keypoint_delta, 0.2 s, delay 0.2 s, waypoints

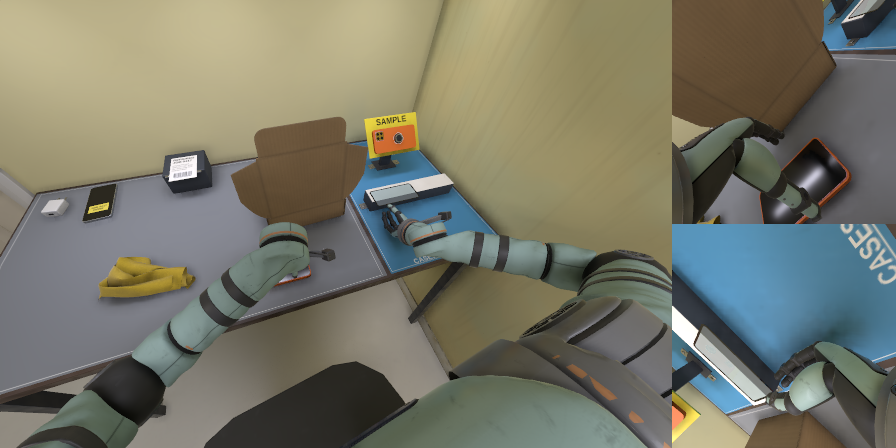R 173 519 477, -32 0 95, -1 100 0, 18, tips 12 24 105, 18 55 105, 3 54 105. L -90 510 314, -1 100 0, 31 0 -95, 81, tips 13 11 103, 18 -89 104, 4 -90 105. Base. Camera 574, 3 77 63, 100 -4 0

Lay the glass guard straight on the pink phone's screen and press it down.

R499509500501496499501505499t500500500i500500500m500500500 L498500499504500501505500501t499500500i500500500m500500500 B500500500
